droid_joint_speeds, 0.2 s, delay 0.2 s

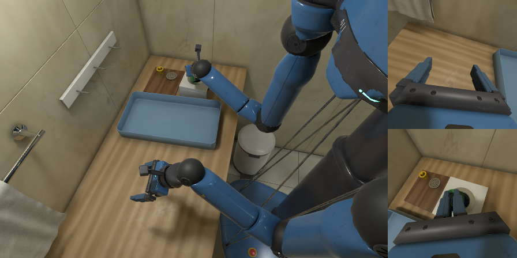R joints 40 -5 117 -29 -72 -143, 360 -585 937, 16 -75 -64, -98 -21 0, 11. L joints -32 3 116 -18 -70 -159, 549 -1 980, 77 -14 -62, -17 -99 0, 94. Torso joints 695. Base. Camera 355 283 1700, 1 -56 -83, -100 3 -4

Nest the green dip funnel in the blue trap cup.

[0.02, -0.05, -0.28, -0.05, 0.30, 0.15, 0.83, 0.00, 0.00, 0.00, 0.00, 0.00, 0.00, 0.00, 0.000, 0.000, 0.000, 0.00]
